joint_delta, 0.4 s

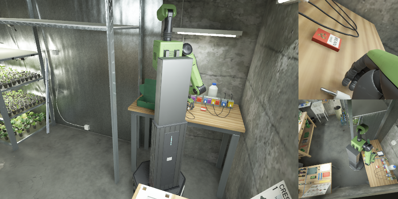R joints -24 21 103 -110 150, 166 -356 899, 2 -3 -100, -83 -56 0, 26, tips 15 26 125, 24 67 126, 6 67 125, -10 40 66. Torso joints 936. Base. Camera -1222 597 1688, 86 -32 -40, -34 -94 4

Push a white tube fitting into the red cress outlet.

R503497484515502500t500499500i500500500m500501501r500500500 B500500500
